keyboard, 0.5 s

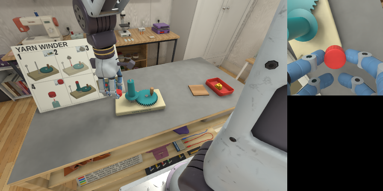R -117 305 342, 0 100 0, -10 0 -100, 24, tips 19 -20 146, 18 21 147, -18 11 144, -18 -10 144. Camera 451, 0 69 72, 100 0 0

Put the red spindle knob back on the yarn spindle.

> d34 r43 w41 q18 x15 thumb 0 1 1 index 0 1 1 middle 0 1 1 ring 0 -1 1
